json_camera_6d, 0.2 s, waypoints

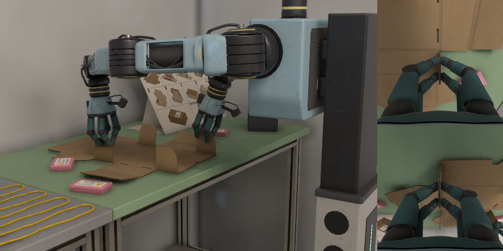R 46 32 1615, -26 90 35, -50 18 -85, 0, tips 19 -6 130, 19 6 131, -19 6 130, -19 -7 130. L -243 47 1518, 9 99 14, -49 16 -85, 0, tips 19 5 130, 19 -7 130, -19 -7 131, -19 5 130. Base. Camera 417, 0 -98 -20
{"right": {"position": [0.046, 0.032, 1.615], "rotation": [0.825, 0.398, -0.402, -0.501, 0.183, -0.846], "gripper": 0.000, "thumb": [0.019, -0.006, 0.130], "index": [0.019, 0.006, 0.131], "middle": [-0.019, 0.006, 0.130], "ring": [-0.019, -0.007, 0.130]}, "left": {"position": [-0.243, 0.047, 1.518], "rotation": [0.865, -0.006, -0.502, -0.494, 0.164, -0.854], "gripper": 0.000, "thumb": [0.019, 0.005, 0.130], "index": [0.019, -0.007, 0.130], "middle": [-0.019, -0.007, 0.131], "ring": [-0.019, 0.005, 0.130]}, "base": [0.000, 0.000, 0.000]}

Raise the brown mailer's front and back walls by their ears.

{"right": {"position": [0.040, 0.029, 1.618], "rotation": [0.853, 0.280, -0.441, -0.499, 0.188, -0.846], "gripper": 0.000, "thumb": [0.019, 0.019, 0.115], "index": [0.019, -0.029, 0.104], "middle": [-0.019, -0.029, 0.104], "ring": [-0.019, 0.026, 0.106]}, "left": {"position": [-0.237, 0.046, 1.512], "rotation": [0.867, 0.114, -0.485, -0.498, 0.180, -0.848], "gripper": 0.000, "thumb": [0.019, -0.018, 0.115], "index": [0.019, 0.028, 0.105], "middle": [-0.019, 0.028, 0.104], "ring": [-0.019, -0.027, 0.105]}, "base": [0.000, 0.000, 0.000]}
